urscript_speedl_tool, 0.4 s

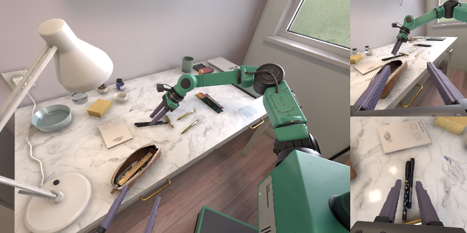R -62 502 510, -60 79 -13, -21 0 98, 31. L -55 433 151, 27 7 96, 96 0 -27, 80. Camera 539, 5 68 73, 100 -8 0

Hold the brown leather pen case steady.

speedl(in_tool([-0.005, 0.000, 0.016, 0.00, 0.01, 0.00]), a=5) # right
rq_move(157) # right
speedl(in_tool([0.000, 0.000, 0.000, 0.00, 0.00, 0.00]), a=5) # left
rq_move(0) # left
